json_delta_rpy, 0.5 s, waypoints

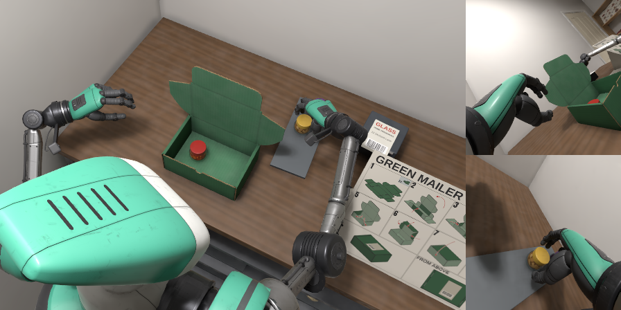R 722 -132 62, 17 21 -96, 62 74 27, 64, tips 15 8 124, 24 87 125, 6 87 125, -10 40 66, -22 39 59. L 446 298 173, 60 -57 -57, -40 40 -83, 37, tips 15 -21 124, 24 -73 125, 6 -72 125, -10 -40 66, -22 -39 60. Base. Camera -80 -235 1124, 48 20 -85, 45 -89 5

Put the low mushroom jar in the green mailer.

{"right": {"position": {"x": -0.6, "y": 0.6, "z": -16.3}, "grip": 0.66, "thumb": {"thumb_x": 0.0, "thumb_y": -0.1, "thumb_z": 0.0}, "index": {"index_x": 0.0, "index_y": 0.6, "index_z": -0.1}, "middle": {"middle_x": 0.0, "middle_y": -1.6, "middle_z": 0.0}, "ring": {"ring_x": 0.0, "ring_y": 0.0, "ring_z": -0.2}, "little": {"little_x": 0.2, "little_y": 0.1, "little_z": 0.0}}, "left": {"position": {"x": -0.1, "y": 0.0, "z": 0.0}, "thumb": {"thumb_x": -0.1, "thumb_y": 0.0, "thumb_z": 0.1}, "index": {"index_x": 0.0, "index_y": 0.5, "index_z": 0.1}, "middle": {"middle_x": 0.0, "middle_y": 0.2, "middle_z": 0.2}, "ring": {"ring_x": -0.1, "ring_y": 0.0, "ring_z": -0.2}, "little": {"little_x": 0.7, "little_y": 0.2, "little_z": -0.5}}, "base": {"forward": 0.1, "left": 0.1, "turn_left": 0.0}}
